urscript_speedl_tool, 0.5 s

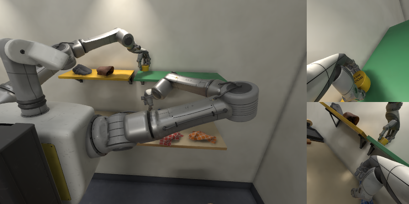R -24 413 832, -9 95 29, -30 -31 90, 38, tips 14 24 134, 25 78 136, 6 78 135, -11 79 131. L -54 224 1048, 13 98 18, -57 22 -79, 52, tips 13 -14 134, 25 -82 136, 6 -83 135, -11 -76 132. Base. Camera 622, 1 42 91, 100 -2 0

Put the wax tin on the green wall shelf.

speedl(in_tool([0.000, 0.000, 0.000, 0.00, 0.00, 0.00]), a=5) # right
rq_move(162) # right
set_thumb([0.000, 0.000, 0.000]) # right
set_index([0.000, 0.000, 0.000]) # right
set_middle([0.000, 0.000, 0.000]) # right
set_ring([0.000, 0.000, 0.000]) # right
speedl(in_tool([0.001, 0.006, 0.030, 0.00, 0.00, 0.00]), a=5) # left
rq_move(163) # left
set_thumb([-0.002, 0.002, 0.001]) # left
set_index([0.000, 0.000, 0.000]) # left
set_middle([0.000, 0.000, 0.000]) # left
set_ring([0.000, 0.000, 0.000]) # left
set_base([0.000, 0.000, 0.000])
